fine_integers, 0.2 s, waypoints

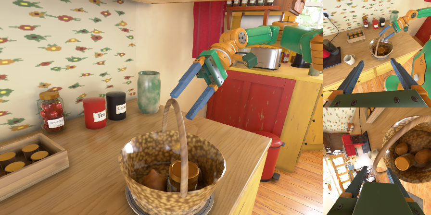R 371 -210 1048, 64 50 -58, -58 -17 -79, 60. L 293 78 1213, 31 -67 -67, -89 -45 4, 80. Camera 481 205 1203, -13 -92 -36, -99 13 4
37101,-21048,104824,-18706,11880,-3850,5954,29340,7807,121255,21588,-13036,9259,8000

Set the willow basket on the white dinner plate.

34650,-22811,107607,-18706,11851,-3831,5955,29253,7794,121294,21607,-13050,9262,8000
